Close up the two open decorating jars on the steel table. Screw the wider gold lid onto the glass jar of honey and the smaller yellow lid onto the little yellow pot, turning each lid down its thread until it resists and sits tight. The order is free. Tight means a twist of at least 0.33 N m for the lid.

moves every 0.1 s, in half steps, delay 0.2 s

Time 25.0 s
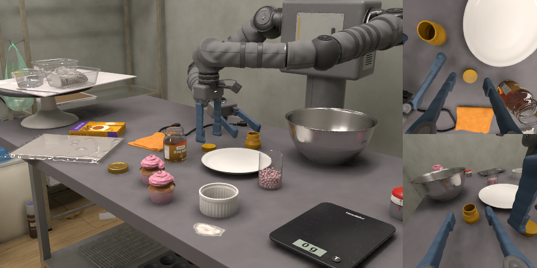C518 R540607588551531420416500446078e500580724 L506608580500600500438500422070e589540577

R517518471 L500528500
L501518498
R505504491
R502502497
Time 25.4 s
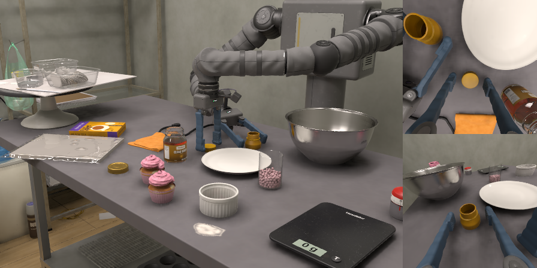C518 R543610583551531420416500446078e502583718 L506613580500600500438500422070e589543578

R501500498500500500460 L500502500498500499460
R501500498500500500460 L500500500498500499460
R500500500500500500460 L500500500500500500460
hold
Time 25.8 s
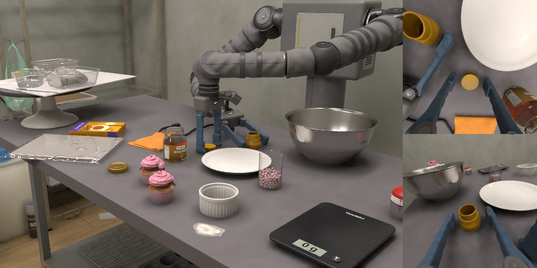C518 R543611583551531420416500446078e502583718 L506613580501600500438500422070e589543578

R500500500500500500466 L500500500500500500471
hold
hold
hold
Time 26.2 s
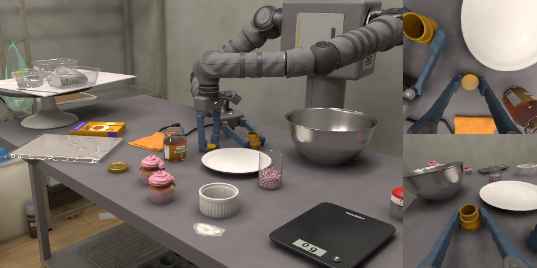C518 R543611583551531420416500446047e502583718 L506613580501600500438500422042e589543578

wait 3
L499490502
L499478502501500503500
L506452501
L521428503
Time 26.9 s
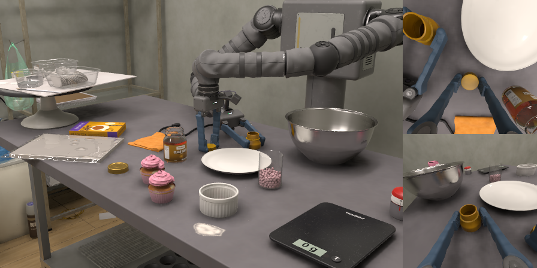C518 R543611583551531420416500446047e502583718 L506612580500600499438500422042e589542578

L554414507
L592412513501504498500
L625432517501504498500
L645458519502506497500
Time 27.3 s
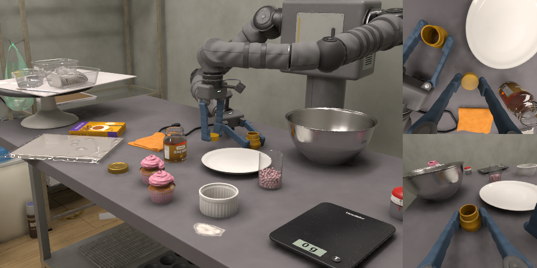C518 R543611583551531420416500446047e502583718 L512601581499600499438499422044e595538569

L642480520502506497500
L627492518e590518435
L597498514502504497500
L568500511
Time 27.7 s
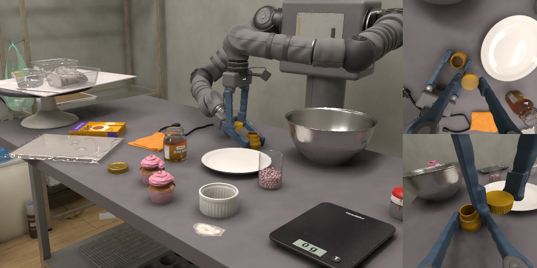C518 R543611583551531420416500446047e502583718 L532596584499600499435499424044e611538555

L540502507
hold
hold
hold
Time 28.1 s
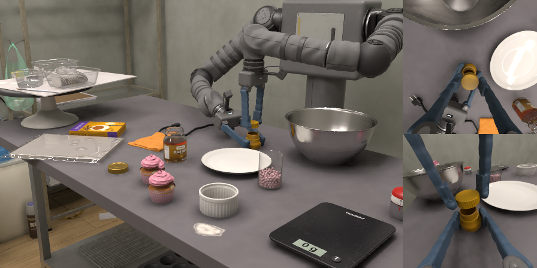C518 R543611583551531420416500446047e502583718 L541596586500600500435500424042e617539551

L501500498
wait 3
L501510498
L501518498
L501526498500502500500
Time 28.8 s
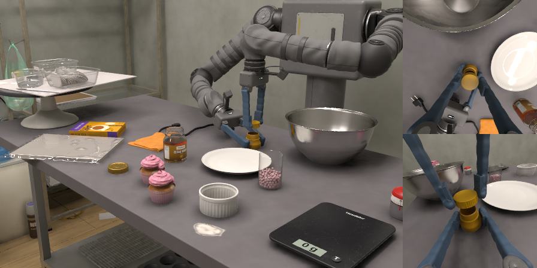C518 R543611583551531420416500446047e502583718 L541596586500600500435500424042e617539551

L500528500
L500526500
L500524500
L500518500
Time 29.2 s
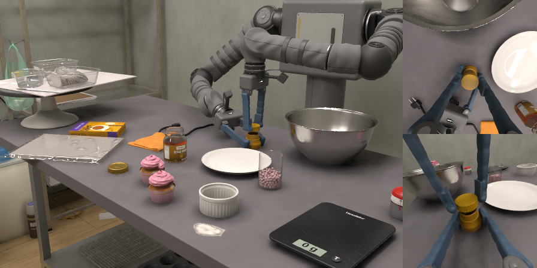C518 R543611583551531420416500446047e502583718 L541599585500600500434500425042e617542551

L500514500
L500510500
hold
hold
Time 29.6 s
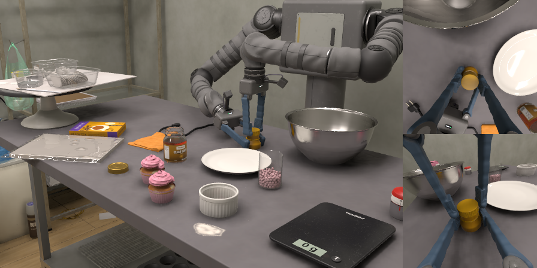C518 R543611583551531420416500446047e502583718 L541602585500600500434500425042e617543552

hold
hold
L500504500
L500510500500504500500
L500510500500526500500
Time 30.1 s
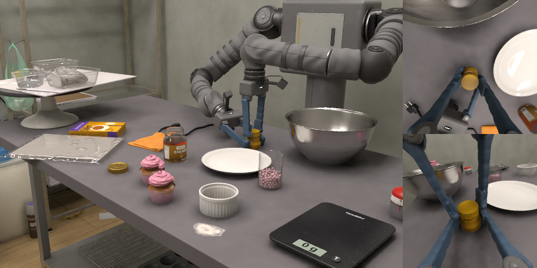C518 R543611583551531420416500446047e502583718 L541603585500600500434500425042e618544552

L500508500499556502500
L500504500499592502500
L500504500497622501500
L500504500498640499500
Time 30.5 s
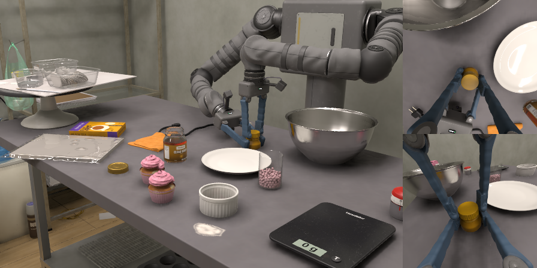C518 R543611583551531420416499446047e502583718 L541603585500600500415500447042e618542551

L500504500498648499500
L500504500500650500500
L500504500499652502500
L500504500499654502500
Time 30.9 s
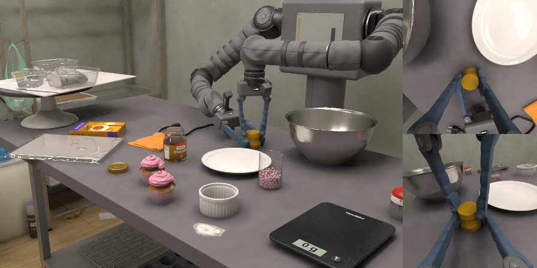C518 R543611583551531420416499446047e502583718 L541604585501600500402501519042e617535550

L500504500499654502500
L500502500500654500500e496464500
L500502500500652500500
L500502500500652500500
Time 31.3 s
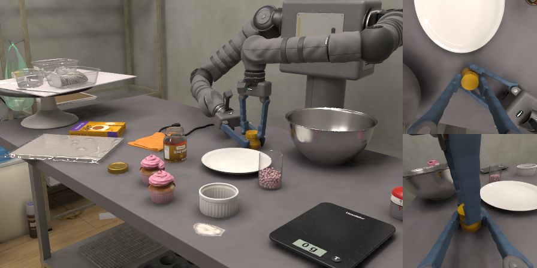C518 R543611583551531420416499446047e502583718 L541604585500600500437500578042e616528550

L500502500500652500500
L500502500500652500500
L500502500500652500500
L498502499500652500500
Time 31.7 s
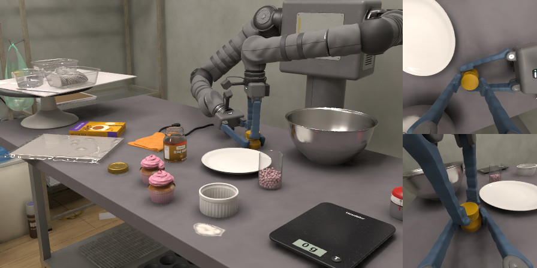C518 R543611583551531420416500446047e502583718 L541604585500600500521500598042e615523550

L498502499500652500500
L498502499500652500500
L499502497500652500500
L501502498499654502500
